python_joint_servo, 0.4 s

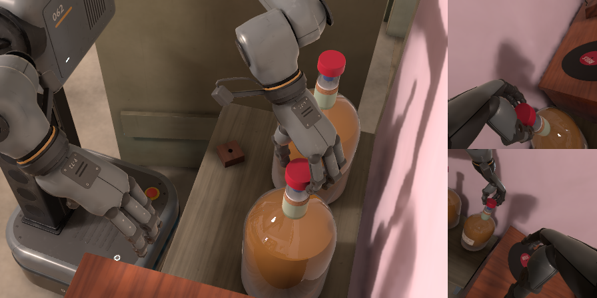R joints -4 83 48 122 90 -98 27, 431 -427 456, 0 0 -100, 100 0 0, 96, tips 17 -13 122, 29 106 124, 6 107 125, -18 107 121. L joints 105 9 -62 37 -106 70 -153, 638 -215 380, 1 -1 -100, -91 42 -2, 46, tips 17 -16 123, 26 -78 125, 6 -79 125, -15 -72 121. Torso joints 575. Camera 724 -774 1182, -21 56 -80, 93 36 0
right.servo_j([-0.064, 1.452, 0.833, 2.132, 1.570, -1.717, 0.464])
right.gripper.move(0.096)
right.move_thumb(0.017, -0.013, 0.122)
right.move_index(0.029, 0.106, 0.124)
right.move_middle(0.006, 0.107, 0.125)
right.move_ring(-0.018, 0.107, 0.121)
left.servo_j([1.834, 0.151, -1.083, 0.645, -1.853, 1.222, -2.672])
left.gripper.move(0.046)
left.move_thumb(0.017, -0.016, 0.123)
left.move_index(0.026, -0.078, 0.125)
left.move_middle(0.006, -0.079, 0.125)
left.move_ring(-0.015, -0.072, 0.121)
torso.move(0.575)

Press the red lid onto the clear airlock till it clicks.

left.servo_j([1.840, 0.149, -1.079, 0.638, -1.850, 1.226, -2.676])
left.gripper.move(0.054)
left.move_thumb(0.017, -0.011, 0.123)
left.move_index(0.027, -0.083, 0.125)
left.move_middle(0.006, -0.083, 0.125)
left.move_ring(-0.016, -0.082, 0.121)
